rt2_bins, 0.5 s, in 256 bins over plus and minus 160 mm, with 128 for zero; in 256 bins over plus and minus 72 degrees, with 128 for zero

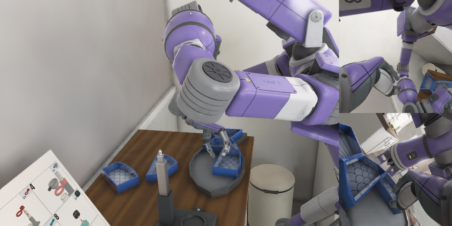R 352 -3 858, -21 42 -89, -97 -1 22, 21, tips 15 29 125, 21 65 126, 4 65 126, -12 66 121. L 384 -25 1172, 25 -37 -90, 46 86 -22, 16, tips 15 -31 125, 21 -63 125, 4 -62 125, -13 -63 121. Base. Camera 206 916 1417, 29 -87 -39, -96 -28 -8

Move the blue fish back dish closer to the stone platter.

0 161 141 144 130 125 96 31 128 105 128 128 150 128 128 151 128 128 149 128 128 128 128 128 128 128 211 128 128 128 128 128 128 128 128 128 128 128 128 128 128 128
